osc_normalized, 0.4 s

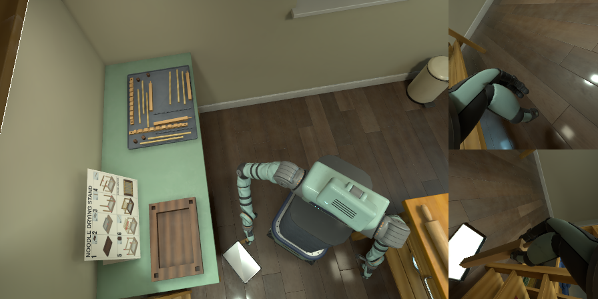R 369 -273 472, 29 -18 -94, 55 84 1, 11, tips 15 29 105, 19 55 108, 3 48 104. L 118 399 365, -16 -12 -98, -80 -56 20, 32, tips 13 -17 104, 18 -60 105, 3 -63 105. Base. Camera 562 -169 2300, -31 -28 -91, -56 83 -6

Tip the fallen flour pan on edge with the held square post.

[0.000, 0.000, 0.000, 0.000, 0.000, 0.000, 1.00, 0.000, 0.000, 0.000, 0.000, 0.000, 0.000, 0.000, 0.000, 0.000, 0.000, 0.000, 0.000, 0.000, 0.000, 0.000, 0.22, 0.000, 0.000, 0.000, 0.000, 0.000, 0.000, 0.000, 0.000, 0.000, 0.017, 0.026, 0.034]
